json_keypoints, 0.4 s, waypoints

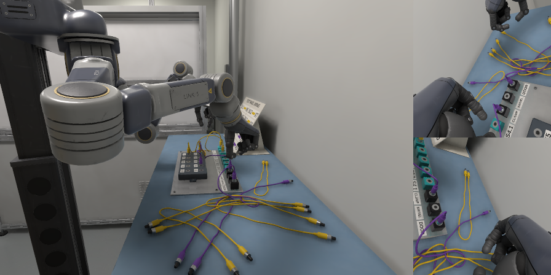R 438 -284 171, 1 -2 -100, 90 44 0, 10, tips 18 29 106, 18 65 108, 7 43 75, -10 40 66, -21 39 60. L 441 -10 221, 0 0 -100, -57 82 0, 9, tips 15 -30 124, 15 -64 126, 6 -43 74, -10 -40 66, -21 -39 60. Base. Camera 128 -837 405, 35 90 -26, 93 -36 -1
{"right": {"points": [437.4, -282.5, 290.8, 424.8, -291.0, 170.8, 451.7, -277.8, 170.8], "thumb": [17.8, 29.1, 105.9], "index": [17.7, 64.6, 107.7], "middle": [6.6, 43.4, 74.6], "ring": [-9.7, 40.0, 66.2], "little": [-21.4, 38.9, 59.6]}, "left": {"points": [440.8, -9.9, 341.4, 432.5, 1.9, 221.3, 449.3, -22.1, 221.4], "thumb": [15.1, -29.5, 124.2], "index": [15.0, -64.2, 125.6], "middle": [5.9, -43.4, 73.8], "ring": [-9.8, -40.0, 65.6], "little": [-21.4, -39.1, 59.8]}, "base": [0.0, 0.0, 0.000]}

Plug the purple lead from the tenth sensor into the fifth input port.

{"right": {"points": [550.6, -221.3, 248.2, 564.9, -255.8, 133.2, 585.8, -233.8, 133.2], "index": [17.7, 64.9, 107.7], "middle": [6.6, 43.7, 74.2], "ring": [-9.8, 40.3, 65.7], "little": [-20.9, 39.2, 59.7]}, "left": {"points": [441.8, -9.9, 340.9, 433.5, 1.8, 220.9, 450.3, -22.1, 221.0], "thumb": [15.2, -29.3, 124.2], "index": [15.6, -63.7, 125.5], "middle": [5.8, -43.4, 73.7], "ring": [-9.8, -40.1, 65.2], "little": [-21.2, -39.1, 59.8]}}
